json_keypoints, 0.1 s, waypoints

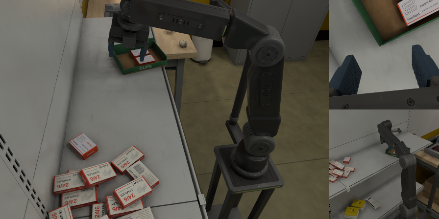R 382 -182 85, 16 -23 -96, -98 9 -19, 77. Camera 390 489 474, -13 -72 -68, -99 16 2
{"arm": {"points": [362.6, -154.4, 200.2, 429.5, -186.6, 94.1, 334.7, -178.1, 76.0]}}

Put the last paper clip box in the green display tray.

{"arm": {"points": [390.7, -69.4, 191.4, 459.1, -102.3, 86.5, 379.7, -51.6, 63.6]}}
